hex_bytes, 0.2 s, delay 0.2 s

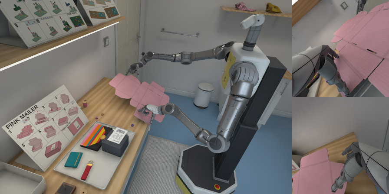R -76 709 1452, -23 48 -84, -83 35 43, 74, tips 9 -10 133, 16 112 134, 7 47 81, -11 44 71. L 54 820 995, -41 90 11, 76 41 -50, 75, tips 9 12 132, 16 -112 134, 7 -47 81, -11 -44 71. Base. Camera 851, 4 55 83, 100 -7 0

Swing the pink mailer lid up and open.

7F87F77FD8008008004A38008008008008008008008008008008008008098017F680080080052380D7F380B800800800800800800800800800800800800
